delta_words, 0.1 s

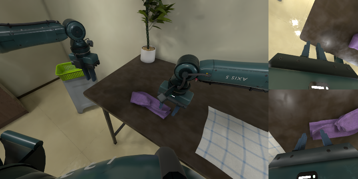R 142 374 279, -5 100 3, -80 -6 59, 47. L -208 311 416, 1 100 0, 94 -1 -33, 22. Base. Camera 1157, 0 68 73, 100 0 0

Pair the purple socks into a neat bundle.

R down 16 ccw 1 L right 0 B500500500
